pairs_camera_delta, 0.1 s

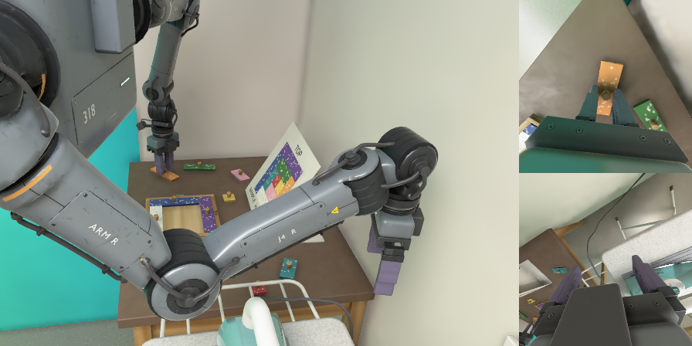R 202 156 781, -5 87 49, -10 49 -87, 94. L -313 -15 1533, -6 87 49, 64 -34 69, 27. Base. Camera 782, 6 -87 -49

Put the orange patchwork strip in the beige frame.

R: position x=+0 y=+0 z=+0 | L: position x=+0 y=+0 z=+0 grip=-27 | base forward=+0 left=+0 turn_left=+0.0
